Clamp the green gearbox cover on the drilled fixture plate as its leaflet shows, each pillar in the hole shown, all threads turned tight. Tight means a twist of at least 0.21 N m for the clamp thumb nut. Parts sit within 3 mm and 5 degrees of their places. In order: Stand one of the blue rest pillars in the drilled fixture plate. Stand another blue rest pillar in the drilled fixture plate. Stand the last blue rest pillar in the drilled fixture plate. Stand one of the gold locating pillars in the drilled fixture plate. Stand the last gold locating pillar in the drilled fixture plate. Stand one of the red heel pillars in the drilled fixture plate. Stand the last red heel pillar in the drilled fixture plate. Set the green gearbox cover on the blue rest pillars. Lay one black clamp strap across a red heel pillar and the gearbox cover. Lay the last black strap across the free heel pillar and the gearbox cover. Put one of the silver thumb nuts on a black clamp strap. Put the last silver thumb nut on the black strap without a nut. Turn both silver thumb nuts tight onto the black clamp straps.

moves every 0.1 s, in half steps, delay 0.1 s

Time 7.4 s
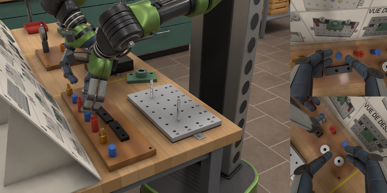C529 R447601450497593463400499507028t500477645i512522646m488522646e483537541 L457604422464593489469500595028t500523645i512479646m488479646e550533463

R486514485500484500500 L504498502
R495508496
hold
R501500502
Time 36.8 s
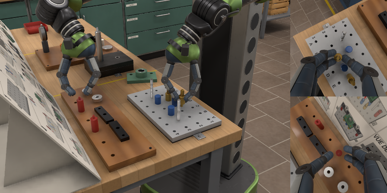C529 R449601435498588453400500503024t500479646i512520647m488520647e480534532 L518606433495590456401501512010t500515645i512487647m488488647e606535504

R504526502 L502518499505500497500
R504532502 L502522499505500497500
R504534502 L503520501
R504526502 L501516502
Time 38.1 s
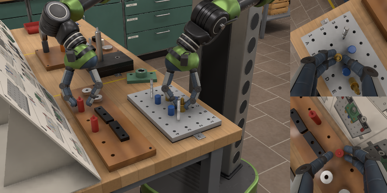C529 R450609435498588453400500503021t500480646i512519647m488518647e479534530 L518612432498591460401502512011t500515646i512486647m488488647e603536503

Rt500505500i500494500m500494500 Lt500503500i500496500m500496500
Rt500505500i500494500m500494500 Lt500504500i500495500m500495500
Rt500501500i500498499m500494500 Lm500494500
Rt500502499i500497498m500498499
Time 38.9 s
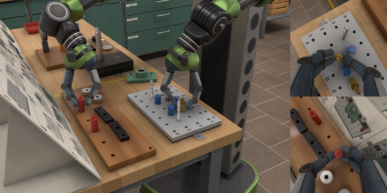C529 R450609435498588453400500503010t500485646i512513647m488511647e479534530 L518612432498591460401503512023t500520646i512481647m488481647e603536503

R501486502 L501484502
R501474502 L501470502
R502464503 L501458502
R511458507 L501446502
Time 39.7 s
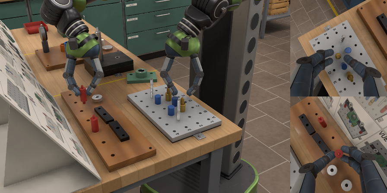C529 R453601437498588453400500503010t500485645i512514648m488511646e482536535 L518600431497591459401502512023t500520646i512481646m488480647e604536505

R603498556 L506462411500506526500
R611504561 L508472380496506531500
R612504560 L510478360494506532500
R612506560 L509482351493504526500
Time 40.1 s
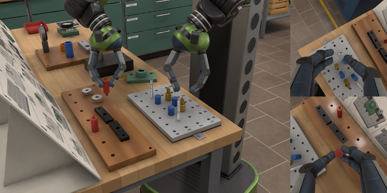C529 R469600446498588453400499503010t500485645i512514648m488511646e492540548 L519593419484590460402489515023t500520646i512481646m488480647e596537508

R609506557 L504484351493502519500
R594510552 L490488374492500510500
R577512544 L471492405496500505500
R552514531 L441500454500502504500
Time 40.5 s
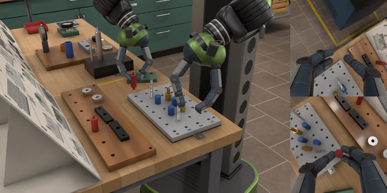C529 R487601455498588453400499503010t500485645i512514648m488511646e500541563 L519591394471585457404477517023t500520646i512481646m488480647e583540495

R530512519 L411506497504502507500
R512508509 L385514534508502509500
R505504504 L369518555509502506500
L364520566507502500500
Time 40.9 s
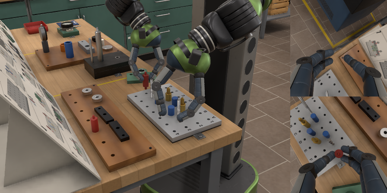C529 R494603459498588453400500503010t500485645i512514648m488511646e501541568 L506592389468585458405473518023t500520646i512481646m488480647e580541486

L363520571504500491500
R501498502 L361520572498496478500
L362520569494492468500
Ri500494498 L375520561491490466500
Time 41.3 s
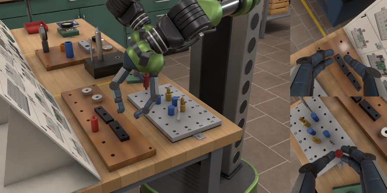C529 R494604459498588453400500503010t500485645i512514648m488511646e501541568 L483596400472588461404477516023t500520646i512481646m488480647e575541481

L398520552488492470500
L432518538491494478500
L461514524493496485500
L484508512
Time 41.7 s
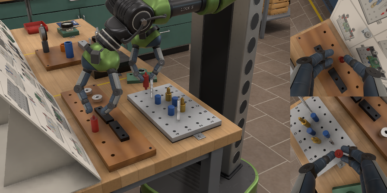C529 R494604459498588453400500503010t500485645i512513648m488511646e501541568 L464600409491589455401497512023t500520646i512481646m488480647e561538475

hold
hold
hold
hold
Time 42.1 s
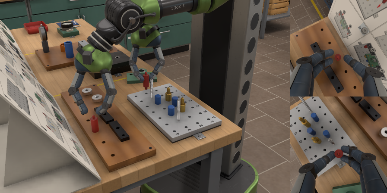C529 R494604459498588453400500503010t500485645i512513648m488511646e501541568 L462601410495588453401500511023t500520646i512481646m488480647e558538474

R500502500503500498500 L500504500t500503499i500497500m500498499
R500506500506500499500 L501510502
R500514500508500497500 L501518502m500498500
R500520500506500499500 L502526503t500501500
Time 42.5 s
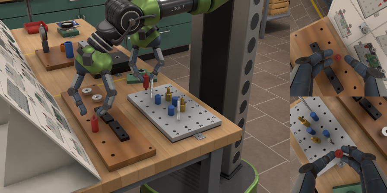C529 R494604459499589455400501503010t500485645i512513648m488511646e501541567 L462602410494588454401500511027t500522645i512479646m488479646e558538474

R501522502504500500500 L502532503
R501520502 L501532502
R501516502 L501526502
R503512501 L501518502500502500500
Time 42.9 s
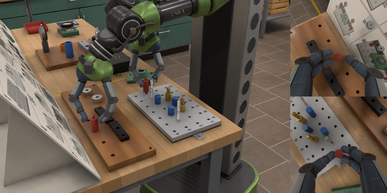C529 R494608459499590457400501503010t500485645i512513648m488511646e500541565 L462607410495588454401500511028t500523645i512478646m488478647e557537474

L501510502
hold
R501500502i500494497m500499500
L501498502
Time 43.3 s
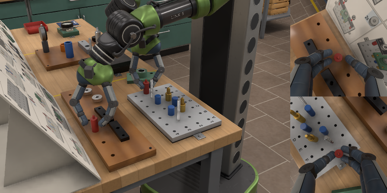C529 R494609459499590457400501503010t500485645i512513648m488511646e500541565 L462609410494588454401500512028t500523645i512478646m488478647e556537473

hold
hold
hold
Rt500503499i500495498 Lt500497500i500504500m500505500
Rt500501500i500498500m500499500 Lt500496500
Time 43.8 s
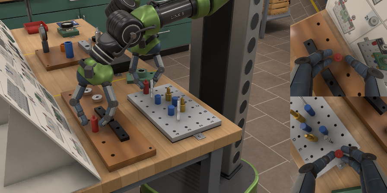C529 R494610459499590457400501503010t500486645i512513647m488511647e500541565 L462609410494588454401500512028t500523645i512478646m488478647e556537473

Rt500499500i500501500m500501500 Lt500496500i500504500m500506499
Rt500498500i500502500m500503500 Lt500496500i500504500m500506499
Rt500497500i500503500m500504500 Lt500496500i500504500m500505500
Rt500496500i500504500m500505500 Lt500496500i500504500m500504500
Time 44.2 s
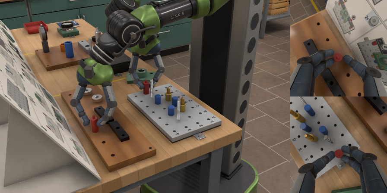C529 R494610459499590457400501503013t500484646i512515647m488512647e500541565 L462609410494588454401500512019t500519645i512482646m488484646e556537473

Rt500489500i500511500m500513500 Lt500496500i500504500m500504500
Rt500482500i500517499m500519500 Lt500496500i500504500m500505500
Rt500486500 Lt500499500i500501500m500501500
Lt500497499i500502499m500502499
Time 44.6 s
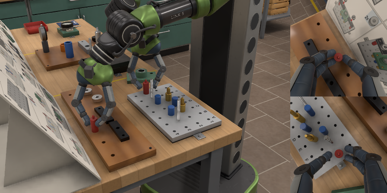C529 R494610459499590457400501503034t500473646i512525647m488524647e500541565 L462609410494588454401500512012t500515646i512486647m488488647e556537473

Lt500497498
Lt500495499i500504499m500504499
Lt500495499
R501494502 L501492502
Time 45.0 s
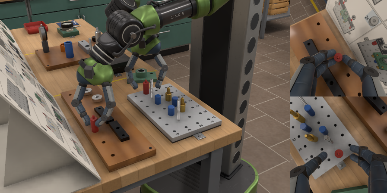C529 R494610459499590457400501503051t500465646i512534646m488533647e500541565 L462609410494588454401500512011t500515645i512486647m488488647e556537473

R501486502 L501484502
R500476504502498499500 L503470501
R499470510 L506460501
R496466528503494501500 L520454502
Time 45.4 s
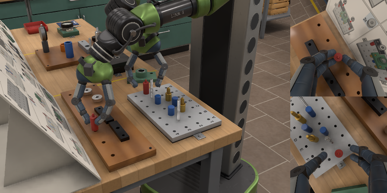C529 R494608459500590457400501503051t500465646i512534646m488534647e500541565 L462607411494588454401500512011t500514646i512486647m488488647e557537474

R495468548506488501500 L539454502
R490476575508482502500 L570462503
R487486593511476503500 L595468505
R485494608514474503500 L619478506
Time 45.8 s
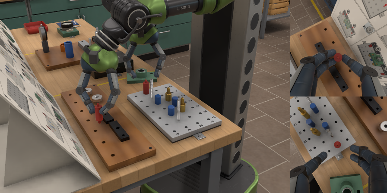C529 R493603466502592460400501497051t500465646i512534646m488534647e502541569 L467600411494589454401500512010t500514646i512486647m488489647e563539476

R486500610513472502500 L631482506
R487504597511476503500 L637486504
R490510579510480501500 L637486504
R493512554 L635488505
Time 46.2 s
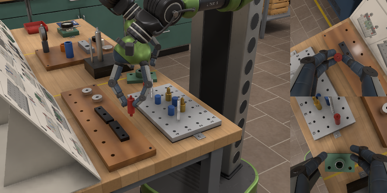C529 R490602484507594466402500482051t500465646i512534646m488534647e506539577 L488597411494589454401499512010t500514646i512486647m488489647e579541485

R496512531506492501500 L631490506
R498508515 L616502505
L595514505
R501500502500500500500 L563532503
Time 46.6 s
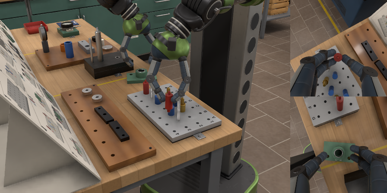C529 R489604491508595470403501476051t500465646i512534646m488534647e508539578 L510595412494589454401499512010t500514646i512486647m488489647e591539497

L536542501
R500500500 L515542502
L507534500
hold
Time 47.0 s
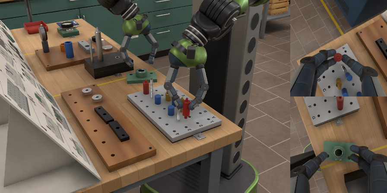C529 R489604491508595470403501476051t500465646i512534646m488534647e508539578 L518601412494588454401500512010t500514646i512486647m488489647e593538502

hold
hold
hold
R502504503 L499502503502500499500
R503512505 L498506501503500498500
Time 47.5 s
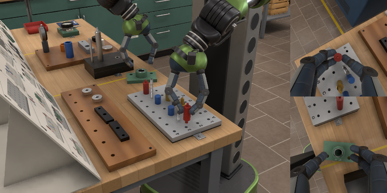C529 R489604491508595470403501476051t500465646i512534646m488534647e508539578 L519604412494588454401500512010t500514646i512486647m488489647e593539502

R504522507 L498510501505500497500
R504530507499498503500 L500514500507500496500
R503534505 L501516502
R502534503 L501518502505500497500
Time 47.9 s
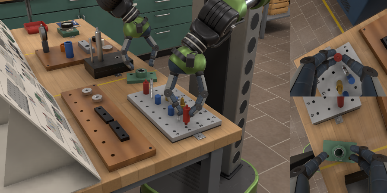C529 R490607492508595470403500476051t500465646i512534646m488534647e509539579 L518605413496590456401501512010t500514646i512486647m488489647e592539501

R501526502 L501518502
R501518502 L501516502
L501512502
L501508502
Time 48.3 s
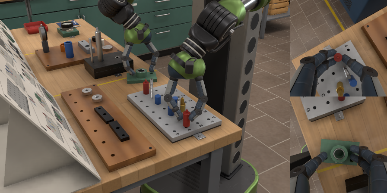C529 R490612492507595470403500475051t500465646i512534646m488534647e508539578 L518609413497591458401502512010t500514646i512486647m488489647e591539499

hold
R503500501
hold
hold
hold
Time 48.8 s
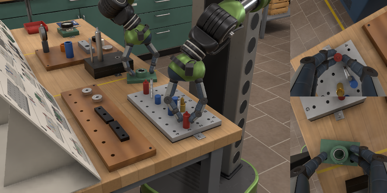C529 R490613492507595470403499475051t500465646i512534646m488534647e508539578 L518610413497591458401502512010t500514646i512486647m488489647e591539499

Rt500505500i500496500m500495500 Lt500497499m500503499
Ri500495500 Lt500499500i500501500m500501500
Rt500505500m500495500 Lt500501500i500499500m500499500
Rt500506500i500495500m500494500 Lt500502500i500498500m500498500
Rt500506500i500495500m500494500 Lt500503500i500496500m500496500
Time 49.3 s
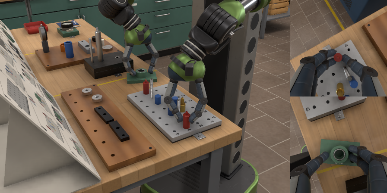C529 R490613492507595470403499475043t500470646i512530647m488530647e508539578 L518610413497591458401502512012t500515646i512485647m488488647e591539499

Rt500506500i500495500m500494500 Lt500504500i500495500m500495500
Rt500506500i500495500m500494500 Lt500510500i500490500m500488500
Rt500504499i500498500m500497499 Li500493499
Rt500510496i500494498m500493497
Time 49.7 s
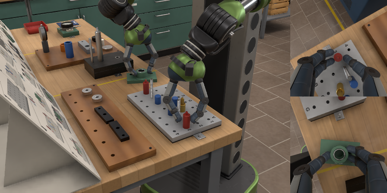C529 R490613492507595470403499475034t500475646i512526647m488525647e508539578 L518610413497591458401502512022t500520646i512480647m488482647e591539499

Rt500515494i500489497m500488496
Rt500517494i500488496m500487496 Li500499500
Ri500487496m500486496
hold
L501494502
L501486502
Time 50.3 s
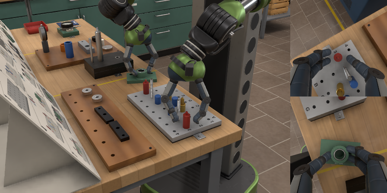C529 R490613492507595470403499475031t500477645i512525646m488524646e508539578 L518610413497591458401502512035t500526646i512475646m488475647e591539499

R500492500 L502472499499498503500
R500486500 L501462494501496506500
R502472496500504500500 L503454482506492513500
R506462491502508499500 L504454469510486520500
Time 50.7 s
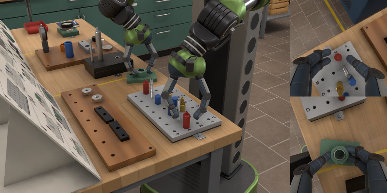C529 R490612492507595470403499475031t500477645i512525646m488524646e508539578 L519606412496591458401501511035t500526646i512475646m488475647e591539500

R511448477502518499500 L504456453515480528500
R516442462504526500500 L505460443518476533500
R522440444504538500500 L506462437522474536500
R528440431504546500500 L507464435525472536500
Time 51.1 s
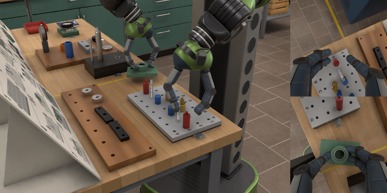C529 R491605488505596471401500484031t500477645i512525646m488524646e507539579 L519599406487592464401486501035t500526646i512475646m488475647e588540499

R532442423503550501500 L508464434526470538500
R535444420503552501500 L507466432528470537500
R536452418502552499500 L507468435528472534500
R536456414500554500500 L506468437527474533500
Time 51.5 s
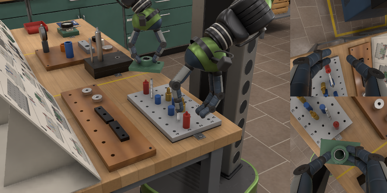C529 R496596476496596474401499511031t500477645i512525646m488524646e503540576 L519593395471593475408466481035t500526646i512475646m488475647e582541492

R536462414498554501500 L506476445525476529500
R537464411498554501500 L506484456522480524500
R539468412496552500500 L505494471515486517500
R538474410494552501500 L504500483508492509500
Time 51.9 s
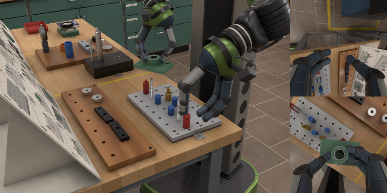C529 R502589461488597477409498542031t500477645i512525646m488524646e499541567 L520589385458589484419455462035t500526646i512475646m488475647e579541484

R539484412494552501500 L501504494
R536494414495550503500 L500502500501498502500
R532508426494542501500
R525522442494532501500
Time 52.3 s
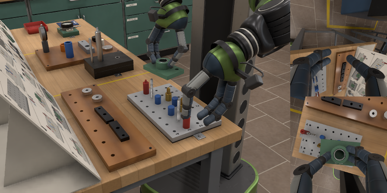C529 R508586445480596480426499567031t500477645i512525646m488524646e499541554 L520589382455588486422454458035t500526646i512475646m488475647e579541481

R516536464494520501500
R508542483497512502500
R502540496
R501528502
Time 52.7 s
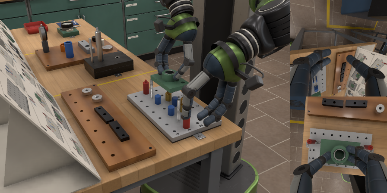C529 R511592437476595481437500578031t500477645i512525646m488524646e501540547 L520589382455588486423453457035t500526646i512475646m488475647e579541481

R499514503
hold
R499500503
hold
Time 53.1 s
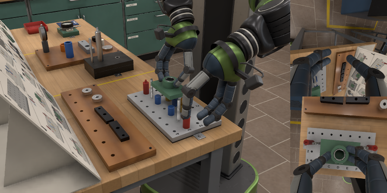C529 R511596437475595481438500579031t500477645i512525646m488524646e501540547 L520589382455588486423453457035t500526646i512475646m488475647e579541481

hold
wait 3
R500496504 L499496506
hold
hold
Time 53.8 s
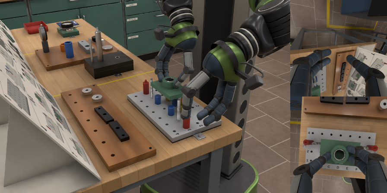C529 R511596437475595481438500578031t500477645i512525646m488524646e501540547 L520589382455588486423453457035t500526646i512475646m488475647e579541481

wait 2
R499500503
R499506503502498499500
R498514501503498498500
R500520500
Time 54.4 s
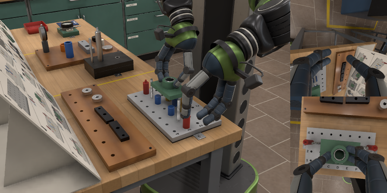C529 R511596437476595481438500578031t500477645i512525646m488524646e501540547 L520589382455588486423453457035t500526646i512475646m488475647e579541482

R501524502
R499524503
R500520504
R499514503
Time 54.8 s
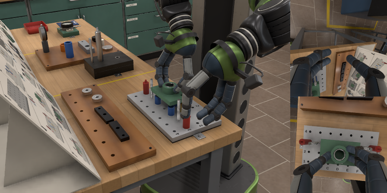C529 R511600437476596482437499578031t500477645i512525646m488524646e501540546 L520589382455588486423454457035t500526646i512475646m488475647e579541482

hold
hold
hold
R499500503t500511496i500490497m500490497
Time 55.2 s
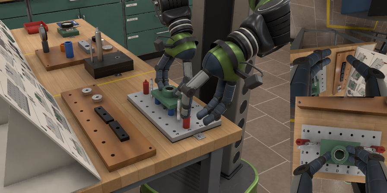C529 R511603437476596482437499578031t500477645i512525646m488524646e501540546 L520589382455588486423453457035t500526646i512475646m488475647e579541482

Rt500504499i500497499m500497499
Rt500499500i500501500m500501500
Rt500498500i500502500m500502500
Rt500497500i500503500m500503500
Rt500496500i500504500m500504500
Rt500487500i500512500m500512500
